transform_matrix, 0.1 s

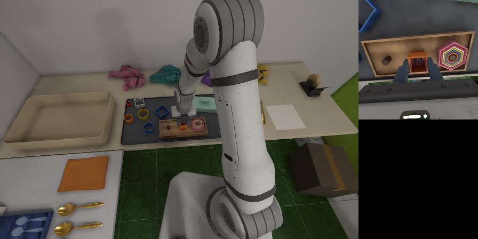R 435 221 863, 0 0 -100, 26 -97 0, 38. Camera -6 163 1559, 55 10 -83, 18 -98 0
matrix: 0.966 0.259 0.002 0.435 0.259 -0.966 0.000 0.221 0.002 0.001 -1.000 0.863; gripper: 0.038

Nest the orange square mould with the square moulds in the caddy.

matrix: 0.966 0.259 0.002 0.435 0.259 -0.966 0.000 0.221 0.002 0.001 -1.000 0.857; gripper: 0.027
